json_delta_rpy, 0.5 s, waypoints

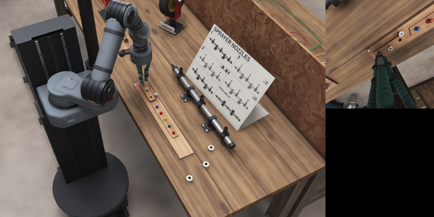R -39 380 63, 1 1 -100, 99 14 1, 13. Base. Camera 1163 -137 1426, -56 29 -77, 46 89 0

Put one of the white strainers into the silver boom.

{"arm": {"position": {"x": 54.1, "y": 20.8, "z": 61.5}, "rotation": {"roll": -0.5, "pitch": -0.1, "yaw": 0.0}, "grip": 0.07}}
